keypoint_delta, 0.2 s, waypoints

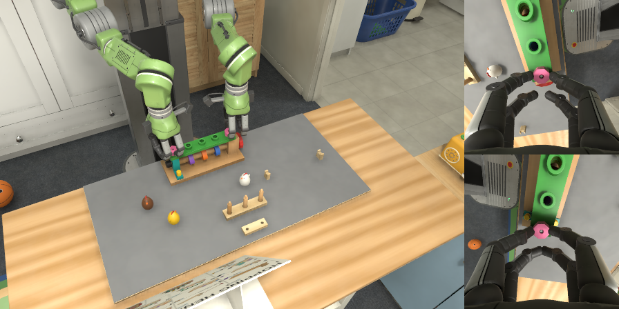R -166 757 676, 0 100 0, 63 0 -78, 19, tips 18 -17 145, 18 17 145, -18 5 141, -18 -5 142. L 24 756 769, 0 100 0, -19 0 98, 22, tips 18 19 147, 18 -20 146, -18 -13 145, -18 14 145. Base. Camera 869, 2 75 66, 100 -2 0

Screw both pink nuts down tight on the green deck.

R498500503514499492487499510t500531483i500457472m500470479r500531479 L500500500503501486497501515t500496499i501507498m500500500r500500500 B500500500
